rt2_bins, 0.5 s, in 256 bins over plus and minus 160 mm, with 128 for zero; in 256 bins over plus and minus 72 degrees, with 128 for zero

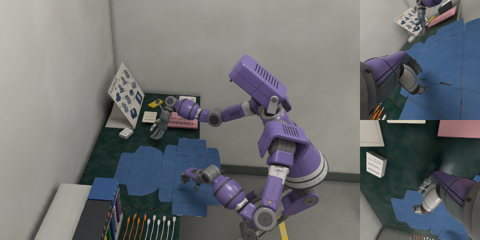R 697 -229 853, 51 83 -21, -11 -18 -98, 42, tips 15 19 124, 21 75 126, 4 75 126, -12 75 122. L 448 156 852, 11 -10 -99, -66 74 -15, 42, tips 15 -18 124, 21 -75 126, 4 -76 126, -12 -76 122. Base. Camera 479 1323 2065, 3 -82 -58, -100 -6 4

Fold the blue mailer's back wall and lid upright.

0 128 128 128 128 128 128 146 128 128 128 128 128 128 128 128 128 128 128 128 51 64 108 136 135 96 143 128 128 128 128 128 128 128 128 128 128 128 128 128 128 128
